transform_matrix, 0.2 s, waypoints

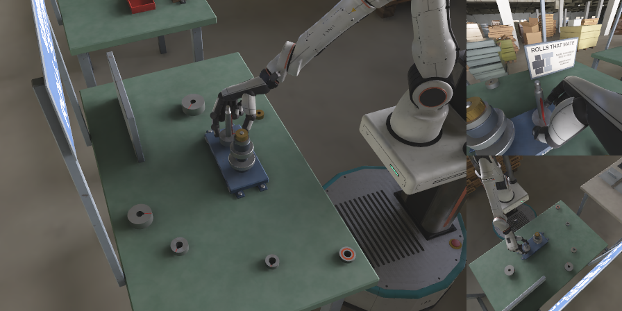R 624 -148 55, 40 47 -79, 76 -65 0, 31, tips 22 31 177, 22 102 178, 9 64 89, -14 61 79, -31 60 72. Base. Camera 934 808 1111, -21 -62 -76, -94 34 -2
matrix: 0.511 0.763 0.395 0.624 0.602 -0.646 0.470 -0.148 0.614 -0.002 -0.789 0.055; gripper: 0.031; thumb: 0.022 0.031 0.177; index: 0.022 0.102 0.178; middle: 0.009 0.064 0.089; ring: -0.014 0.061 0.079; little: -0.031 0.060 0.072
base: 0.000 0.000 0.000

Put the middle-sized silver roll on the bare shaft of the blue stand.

matrix: 0.511 0.763 0.396 0.621 0.602 -0.646 0.469 -0.149 0.614 -0.002 -0.790 0.091; gripper: 0.034; thumb: 0.021 0.028 0.177; index: 0.022 0.104 0.178; middle: 0.009 0.064 0.088; ring: -0.015 0.061 0.079
